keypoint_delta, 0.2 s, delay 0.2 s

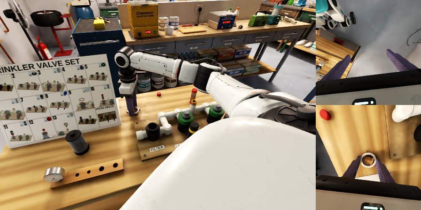R -119 473 498, 0 100 0, -8 0 -100, 54. L -494 150 -244, 0 100 0, -64 0 -77, 128. Base. Head -50 42. Camera 489, 0 67 74, 100 0 0

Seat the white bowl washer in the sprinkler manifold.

R513457483506500490495500512 B500500500 E501500
